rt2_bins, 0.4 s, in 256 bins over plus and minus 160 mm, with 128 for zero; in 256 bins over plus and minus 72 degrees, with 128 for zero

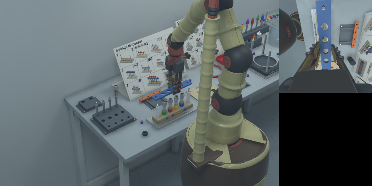R 434 -35 164, 1 0 -100, 100 4 1, 37. Base. Camera -969 1108 1460, 67 -45 -59, -56 -83 -1

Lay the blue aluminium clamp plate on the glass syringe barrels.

0 121 128 117 128 128 128 255 128 128 128
